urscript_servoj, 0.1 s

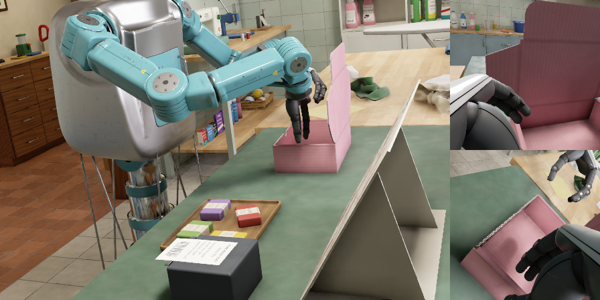R joints 66 20 -51 69 80 -87 -60, 529 -107 100, 2 -10 -99, -12 99 -10, 31, tips 15 24 124, 21 70 125, 4 70 126. L joints 21 46 -29 124 39 -48 70, 476 133 134, 13 -72 -68, -99 -12 -7, 57, tips 15 -11 124, 21 -82 125, 4 -83 125. Torso joints 350. Base. Camera 933 -1423 501, -40 87 -29, 92 38 -13
servoj([1.1432, 0.3576, -0.8863, 1.2098, 1.4032, -1.5255, -1.0459]) # right
rq_move(173) # right
set_thumb([0.015, 0.024, 0.124]) # right
set_index([0.021, 0.070, 0.125]) # right
set_middle([0.004, 0.070, 0.126]) # right
servoj([0.3750, 0.8074, -0.5063, 2.1567, 0.6889, -0.8368, 1.2214]) # left
rq_move(104) # left
set_thumb([0.015, -0.011, 0.124]) # left
set_index([0.021, -0.082, 0.125]) # left
set_middle([0.004, -0.083, 0.125]) # left
set_torso([0.350])
set_base([0.000, 0.000, 0.0000])

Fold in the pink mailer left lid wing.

servoj([1.1227, 0.3571, -0.8664, 1.3290, 1.3608, -1.4764, -0.8235]) # right
rq_move(105) # right
set_thumb([0.015, 0.010, 0.124]) # right
set_index([0.021, 0.083, 0.125]) # right
set_middle([0.004, 0.083, 0.126]) # right
servoj([0.5936, 0.9269, -0.6117, 1.8933, 1.2245, -0.7440, 0.7779]) # left
rq_move(103) # left
set_thumb([0.015, -0.012, 0.124]) # left
set_base([0.000, 0.000, -0.0001])
